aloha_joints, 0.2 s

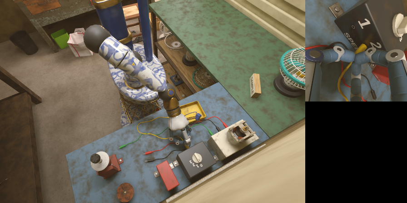R joints -122 -30 -105 128 -108 33 159, 580 23 46, 73 -3 -68, 31 -88 36, 2, tips 0 -10 133, 5 3 130, -9 5 133. Torso joints 403. Base. Camera 713 -155 775, -47 18 -86, 45 89 -7
[-2.125, -0.532, -1.824, 2.233, -1.879, 0.583, 2.768, 0.01, 0.000, -0.010, 0.133, 0.005, 0.003, 0.130, -0.009, 0.005, 0.133, 0.403, 0.000, 0.000, 0.000]

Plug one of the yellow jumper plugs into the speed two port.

[-2.158, -0.558, -1.852, 2.200, -1.878, 0.594, 2.747, 0.00, 0.000, -0.004, 0.129, 0.001, 0.001, 0.128, 0.000, 0.000, 0.127, 0.403, 0.000, 0.000, 0.000]
